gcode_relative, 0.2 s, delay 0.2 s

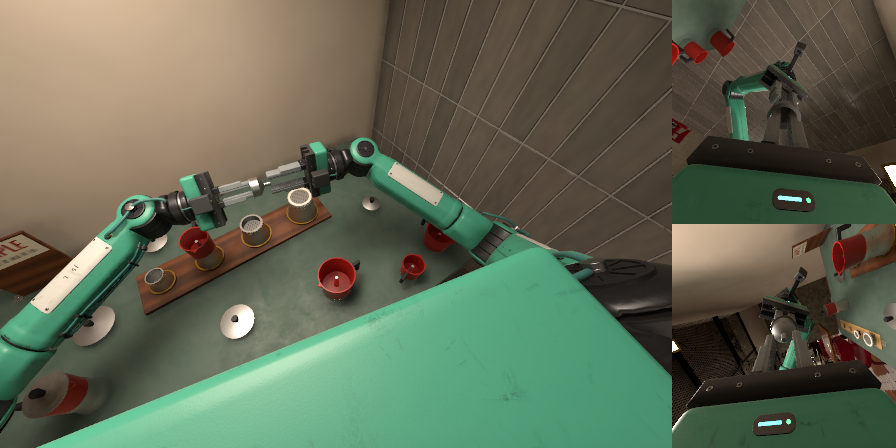R 536 -43 313, -2 100 0, -19 0 -98, 25. L 535 5 313, 0 -100 2, 61 1 80, 11. Base. Camera 123 -26 718, 53 -21 -82, -36 -93 0

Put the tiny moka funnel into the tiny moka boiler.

T1 G91 G1 X-6.3 Y-17.3 Z-7.1 A-3.3 B-3.0 C0.0 S25.4
T2 G91 G1 X2.3 Y38.0 Z-16.7 A11.0 B0.3 C0.1 S13.0
